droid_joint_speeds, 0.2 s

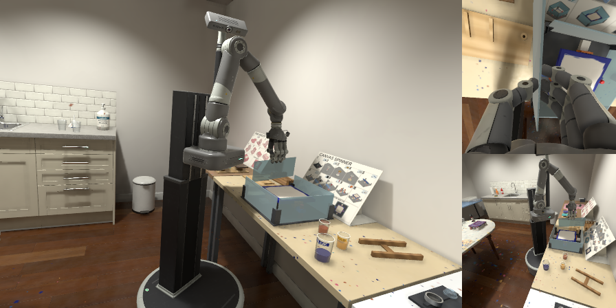R joints -95 7 -33 132 -16 46 81, 259 330 218, 12 -1 -99, 88 -45 11, 0, tips 0 -11 175, 30 10 178, 0 10 178, -30 11 178. Torso joints 811. Base. Camera 797 -1028 516, -51 83 -20, 84 54 10

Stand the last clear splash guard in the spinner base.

[0.02, -0.15, -0.08, 0.25, -0.13, -0.05, 0.48, 1.00, 0.000, 0.000, 0.000, 0.000, 0.000, 0.000, 0.000, 0.000, 0.000, 0.000, 0.000, 0.000, 0.000, 0.000, 0.000, 0.00]
